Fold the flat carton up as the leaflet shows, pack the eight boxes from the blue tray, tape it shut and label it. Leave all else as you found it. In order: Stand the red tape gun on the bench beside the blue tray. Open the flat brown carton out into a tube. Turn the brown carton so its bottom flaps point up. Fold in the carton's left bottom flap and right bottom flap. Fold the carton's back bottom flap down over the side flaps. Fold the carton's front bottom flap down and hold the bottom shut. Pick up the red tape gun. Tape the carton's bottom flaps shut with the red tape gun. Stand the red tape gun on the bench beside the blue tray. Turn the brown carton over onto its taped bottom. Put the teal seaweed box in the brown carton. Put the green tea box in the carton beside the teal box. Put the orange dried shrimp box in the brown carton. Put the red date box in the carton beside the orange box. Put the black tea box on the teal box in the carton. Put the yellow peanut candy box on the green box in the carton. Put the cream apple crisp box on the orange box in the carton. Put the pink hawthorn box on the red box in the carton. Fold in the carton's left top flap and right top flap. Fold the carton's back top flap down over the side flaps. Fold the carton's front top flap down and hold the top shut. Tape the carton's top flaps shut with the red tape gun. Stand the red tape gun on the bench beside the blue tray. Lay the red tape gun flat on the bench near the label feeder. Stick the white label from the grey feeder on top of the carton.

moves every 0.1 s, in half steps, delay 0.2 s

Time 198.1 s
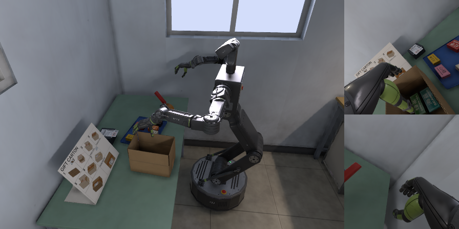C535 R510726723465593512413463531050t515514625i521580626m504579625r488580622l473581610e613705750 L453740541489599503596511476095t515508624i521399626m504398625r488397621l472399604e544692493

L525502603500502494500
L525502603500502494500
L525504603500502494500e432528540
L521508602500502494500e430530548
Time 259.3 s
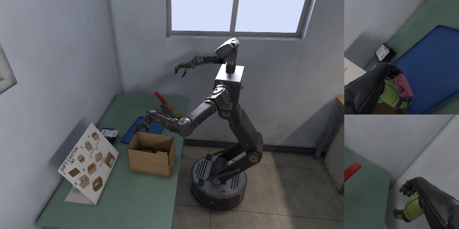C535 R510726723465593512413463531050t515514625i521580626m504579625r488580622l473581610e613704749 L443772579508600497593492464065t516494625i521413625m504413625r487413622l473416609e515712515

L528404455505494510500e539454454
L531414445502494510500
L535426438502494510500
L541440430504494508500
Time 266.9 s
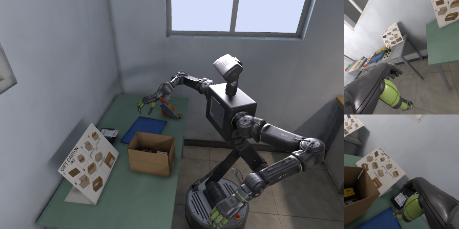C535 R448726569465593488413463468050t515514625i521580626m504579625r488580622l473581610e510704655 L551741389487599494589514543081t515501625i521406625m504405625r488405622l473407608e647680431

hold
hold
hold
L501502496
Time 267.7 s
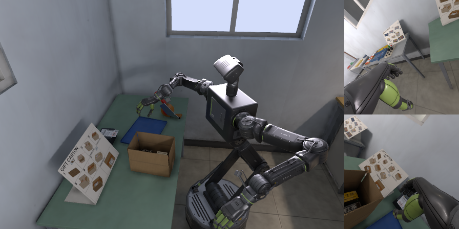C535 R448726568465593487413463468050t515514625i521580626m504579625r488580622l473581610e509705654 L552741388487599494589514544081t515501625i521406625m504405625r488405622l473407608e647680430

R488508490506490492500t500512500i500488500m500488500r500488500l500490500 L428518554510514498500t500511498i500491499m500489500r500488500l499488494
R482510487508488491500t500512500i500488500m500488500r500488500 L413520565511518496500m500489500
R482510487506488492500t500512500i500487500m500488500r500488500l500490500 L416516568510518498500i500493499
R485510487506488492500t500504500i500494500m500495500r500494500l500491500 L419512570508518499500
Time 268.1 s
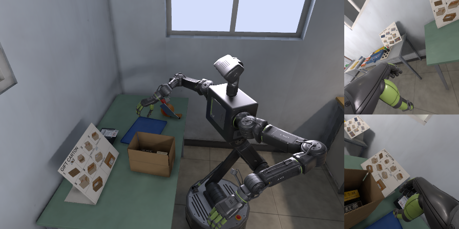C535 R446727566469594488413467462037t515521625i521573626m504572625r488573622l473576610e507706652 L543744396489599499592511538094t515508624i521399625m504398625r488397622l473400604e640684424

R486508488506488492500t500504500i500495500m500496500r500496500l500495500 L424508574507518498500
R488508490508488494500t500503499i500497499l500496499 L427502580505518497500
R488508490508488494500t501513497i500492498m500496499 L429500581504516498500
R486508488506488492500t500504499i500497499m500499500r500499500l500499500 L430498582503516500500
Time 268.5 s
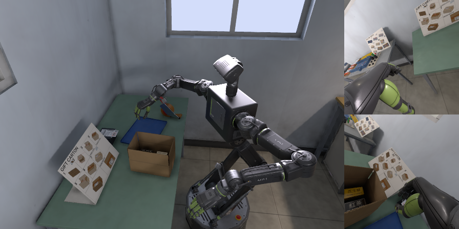C535 R443729563476597491416474453020t515529625i521563626m504564625r488564622l473566610e503708648 L525747412491599507596507525096t515512623i521394624m504394625r488394622l473397603e626690416

R488508487506488492500t501510497i500495499m500497499 L433494585501516498500
R488508487506488492500t500495501i500504501m500501500 L438488589501516498500
R486508488506488492500 L442486590500516500500e418526485
R486510488506488492500t499493502 L445484592499516502500
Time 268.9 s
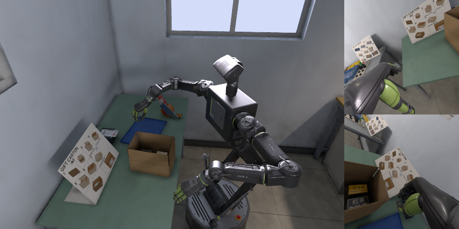C535 R440732560483598494419482444007t516538622i521558624m504561625r488563622l473565609e498709644 L511746430494599509599505514096t515512623i521394624m504394625r488394622l473397603e610699411

R488508490506488492500 L449480594497514503500
R488508487508490494500 L454478595496514505500
R488508487508490494500 L457474597496514505500
R488508487506488492500 L461472598498514506500
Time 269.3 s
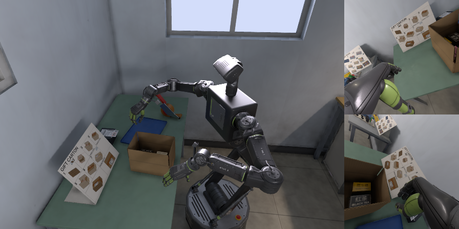C535 R437734558489599498424490436016t515531624i521562625m504562625r488563622l473565609e494710638 L499743450494599509600506502096t515512623i521394624m504394625r488394622l473397603e591704410

R488508487506488492500 L467470598496512507500
R489510488506488492500 L473466600495512509500e411500521
R488508487506488492500 L477464601497512510500e410494529
R488508487508488494500 L483464601497510510500
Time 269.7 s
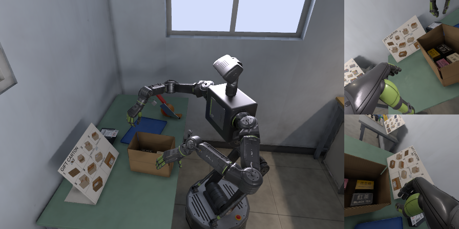C535 R434737555495600503429499429016t515531624i521562625m504562625r488563622l473565609e490711633 L491737472490599506599511492096t515512623i521394624m504394625r488394622l473397603e571706414

R489508485508488494500 L488464600498510512500
R489508485506488492500 L492462599498510514500
R489508485506488492500 L498460598498510514500
R489508485508488494500 L505458599500510516500
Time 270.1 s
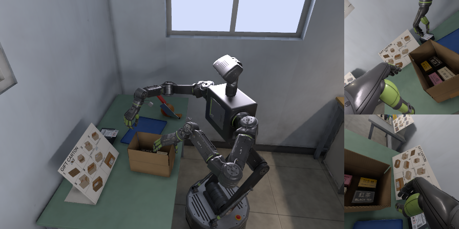C535 R431739552501600508437507423016t515531624i521562625m504562625r488563622l473565609e486711626 L487729494482598505597518484096t515512623i521394624m504394625r488394622l473397603e553705423

R489508485508488494500 L508468593501508514500e433486554
R489508485506488492500 L508516559501506508500e465510536
R489508485506490492500 L506568524e499546510
R489508482508490494500 L504598501502500501500e520566498
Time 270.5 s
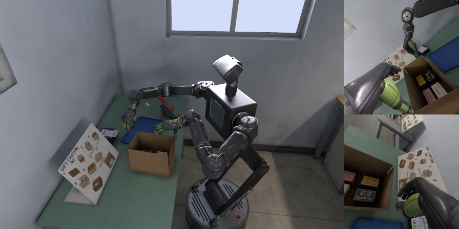C535 R428742549506599514445515418016t515531624i521562625m504562625r488563622l473565609e483710618 L487723514472596506593529478096t515512623i521394624m504394625r488393622l473397603e540704433

R489508482508488494500 L504598495e525564495
L504562498
R501498498501498498500 L503520500
R503496503
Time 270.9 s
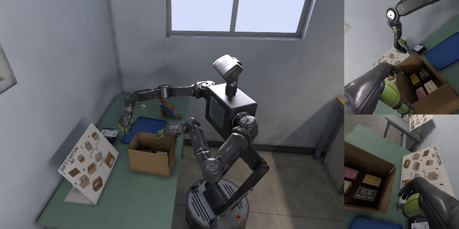C535 R425744546511598519453522415016t515531624i521562625m504562625r488563622l473565609e481709611 L488742515472596507593529478096t515512623i521394624m504394625r488393622l473397603e543716433

hold
hold
hold
R503498497 L503498497
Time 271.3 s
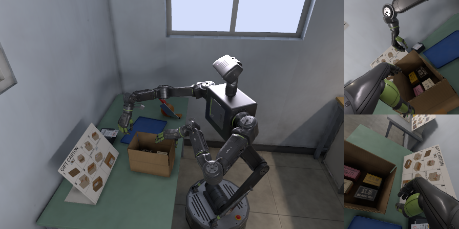C535 R425744547511597519453522415016t515531624i521562625m504562625r488563622l473565609e480709611 L488743515472596507593529477096t515512623i521394624m504394625r488393622l473397603e544716433

R503498497 L503498497
hold
hold
hold
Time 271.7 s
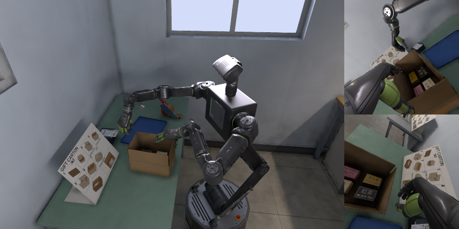C535 R425744546511597519453522415016t515531624i521562625m504562625r488563622l473565609e480709611 L487743515472596507593529478096t515512623i521394624m504394625r488393622l473397603e544716432

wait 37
R545500491499500502500 L482500503498500490500
R586502482 L461504506496500480500
R602504482497500500500 L454504511494500476500
R599506482497500500500e514510536 L453504512494500476500
R596508482497500500500 L455508509495500478500
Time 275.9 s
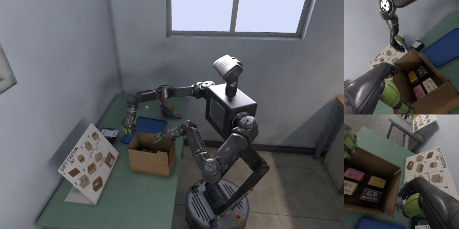C535 R436745543510598519453521414016t515531624i521562625m504562625r488563622l473565609e483712617 L482744516481598505595519477096t515512623i521394624m504394625r488393622l473397603e538713437

R589512481497498500500 L459516505496500480500
R563530491 L471538497496500486500
R536546501 L485558487498500493500
R518540516 L491552477e513520490
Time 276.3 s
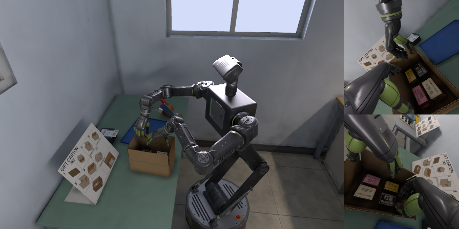C535 R455748539508598517453519414016t515531624i521562625m504562625r488563622l473565609e486715622 L473748518497600500597503476096t515512623i521394624m504394625r488393622l473397603e532711444

R512524529 L494532466
R512510539 L495514462
R510502535 L497504466
R501486496 L503484503l498499499
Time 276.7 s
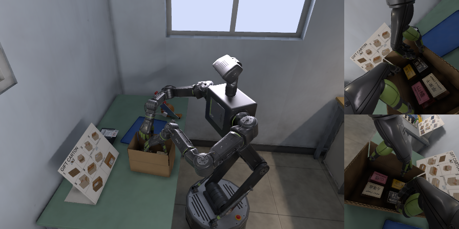C535 R459755544509598517453519414015t515532624i521562625m504562625r488563622l473565609e490717629 L470758513500600500597500476096t515512623i521394624m504394625r488393622l473397603e535714441

R491468455 L512462539l496498499
R481454455t500497501 L516442545500498503500
R471452475t500499500 L522438529502500507500l498497499
R449464499 L533454510504500514500l500498499
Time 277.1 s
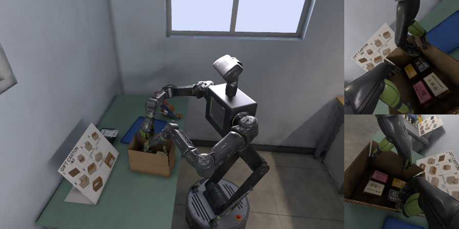C535 R458751541509598517453519414016t515532624i521562625m504562625r488563622l473565609e487715623 L471753515499600500597501476096t515512623i521394624m504394625r488393622l472397603e533712443

R427480512502500501500t500501500 L545474496504500520500
R412490517503502500500 L552488489505500522500e535510462
R408492516 L552492489505500522500
R406492518503500500500 L550494490505500522500
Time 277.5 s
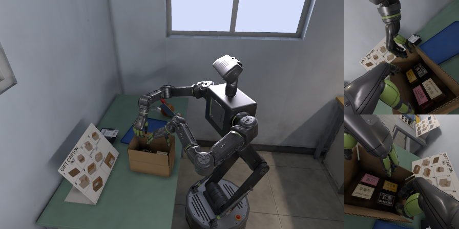C535 R445745542509598518453520414016t515531624i521562625m504562625r488563622l473565609e484712618 L478744517487599502596513477096t515512623i521394624m504394625r488393622l472395602e537711438

R415494517 L547492490506500521500
R451494511 L531494495504502514500
R486496504 L513498498
hold
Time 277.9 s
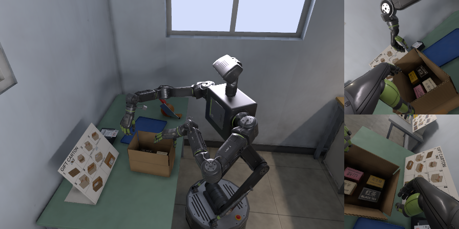C535 R426744546511598519453522414016t515531624i521562625m504562625r488563622l473565609e480709611 L488743515472596507593529478096t515512623i521394624m504394625r488393622l472395602e544716432

R503498500502500501500
R503498500
hold
hold
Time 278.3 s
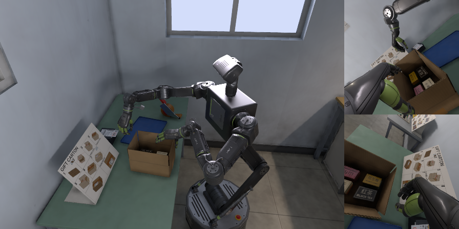C535 R425744546510598519453522414016t515531624i521562625m504562625r488563622l473565609e480709610 L488743515471595507593530477096t515512623i521394624m504394625r488393622l472395602e544716432

L504498501
hold
hold
hold
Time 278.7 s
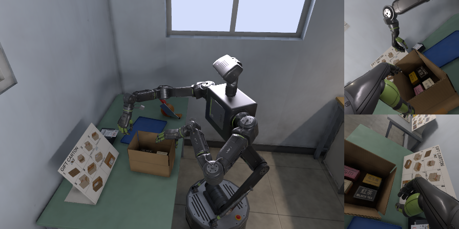C535 R425744546510598520453522414016t515531624i521562625m504562625r488563622l473565609e480709611 L488743515471595507593530477096t515512623i521394624m504394625r488393622l472395602e544716432

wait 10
R508524496 L496518502
R517546496 L489536504
R525546495 L480536504
R532530493 L474526506500498500500
R541516492e507506519 L468516507498498499500
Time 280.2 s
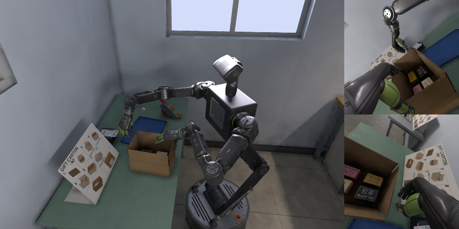C535 R427751545511597520453522414016t515531624i521562625m504562625r488563622l473565609e482713612 L486748516471596507593530477096t515512623i521394624m504394625r488393622l472395602e544719433

R545510491 L465512507
R545512491 L465514507500500500500e486498514
R543520489t502499500 L465520507501500498500
R539528491t503499500 L464524506t501496502
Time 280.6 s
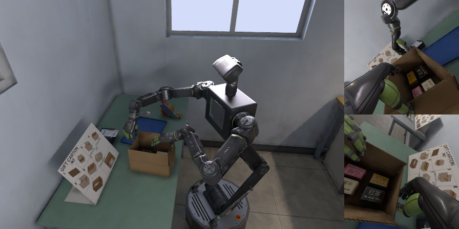C535 R435755544510598520453522414015t513532624i521562625m504562625r488563622l473565609e484715616 L479752517472596506593528477096t515515622i521394624m504394625r488393622l472395602e541720437

R535532493 L464528506500500500500t501494502
R529536493t501500500i501502501 L465530507498500499500
R525536495t499500500 L466534506500500497500t501492503
R521534497t499500500 L471536504498500493500t501492503
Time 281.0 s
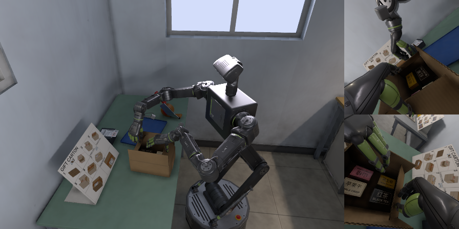C535 R442760542510598519453521414015t516531624i520560625m504562625r488563622l473565609e485718618 L471757519474596506594526477096t515517621i521394624m504394625r488393622l472395602e538721441

R515532497i501504501 L476538503498500487500t501491503
R513530498 L477538502496500480500t501490503
R510528498i501504501 L480540502495500478500
R507528498i501504501 L486542501495500478500t501491502e478492526
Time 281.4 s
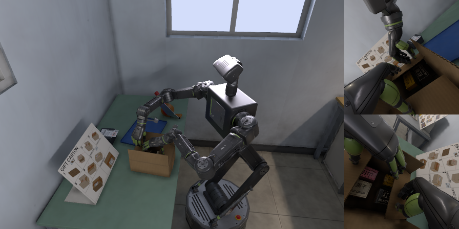C535 R445767541510598519453522415015t515531624i521560625m504562625r488563622l473565609e487721619 L465765520483599504596517477096t515515622i521394624m504394625r488393622l472395602e534721447

R507526498i501505501 L493542499496500480500
R507518498 L497524497
Ri500504501
Lt500496501
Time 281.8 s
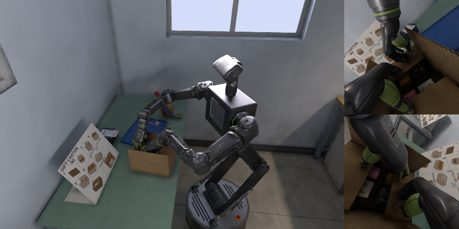C535 R446772541510598520453522414016t515531624i522563625m504562625r488563622l473565609e488723619 L463774521500600500597500476096t516509623i521394624m504394625r488393622l472395602e530720452

Rm501501501
Lt499499500
Ri500502501
hold
Rm500502502 Lt499499500
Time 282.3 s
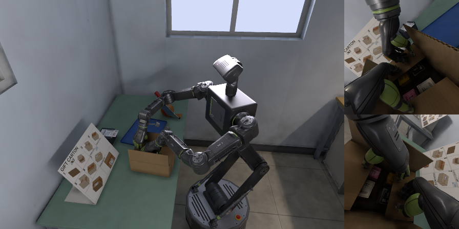C535 R447772541510598519453522414016t515531624i521563626m504561625r488562622l473565609e488723619 L463774521500600500597500476096t516509624i521394624m504394625r488393622l472395602e530721452

hold
Ri499501500m499502501
hold
Rm499503501 L504500498500500500500
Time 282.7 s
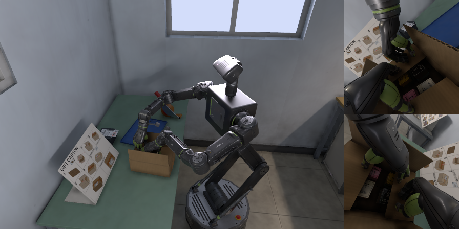C535 R447772541510598519453522414016t515531624i521564626m504561625r488563622l473565609e488723619 L463774521500600500597500476096t516509623i521394624m504394625r488393622l472395602e530721452

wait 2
Ri501500500m500504501
Ri501499500
Lt499499500
Rm500504502
R502480501501498498500 L501500498
R506438505501494498500r500501500
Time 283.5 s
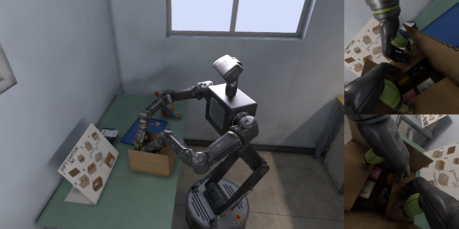C535 R447772541510598519453522414016t515531624i521563626m504562625r488562622l473565609e488723619 L463774521500600500597500476096t516508623i521394624m504394625r488393622l472395602e530721452

R509402508503492500500m501500500 Lt499499500
R513390509504492498500m500498499
R520400514504490498500m500497499
R533420526505490497500
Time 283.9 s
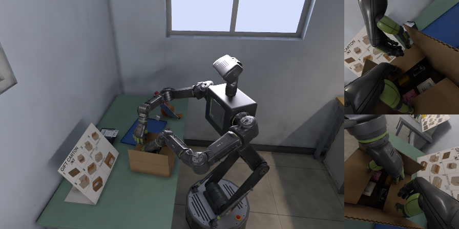C535 R449755542510597522458524413018t515531624i521563626m504564626r488563622l473565609e485717620 L463774521500600500597500476096t516509623i521394624m504394625r488393622l472395602e530721452

R549444541505490497500
R564466557507490498500e518474552 Lm500498500
R572486564508492496500
R570498560508492496500
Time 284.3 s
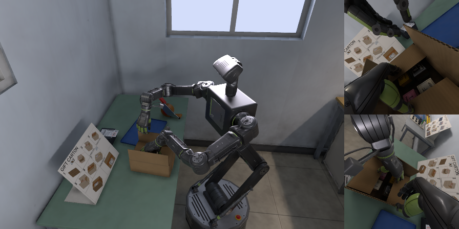C535 R458742551509596526465528410017t515531624i521563626m504562626r488563622l473565609e487710628 L463774521500600500597500476096t516509623i521394624m504395625r488393622l472395602e530721452

R557512544505494497500 Lt499499500
R538534520
R518542497503498497500 Lm501498500
R505534478507498498500
